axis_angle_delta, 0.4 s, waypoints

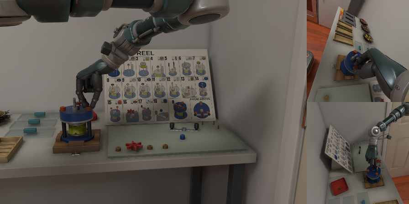R 487 -251 134, -4 9 -100, 40 91 6, 7, tips 13 36 125, 21 57 125, 3 59 127, -10 40 66, -22 39 59. Base. Camera -369 -321 361, 96 -14 -26, -14 -99 1

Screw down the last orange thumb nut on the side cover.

position: 0.0 0.2 0.9; rotation: 0.08 -0.17 0.98 3.1; gripper: 0.0; thumb: 0.3 0.6 -0.2; index: -0.2 -0.1 0.0; middle: 0.2 -0.8 -0.3; ring: 0.0 0.0 0.0; little: 0.0 0.0 0.0
base: 0.0 0.0 0.0
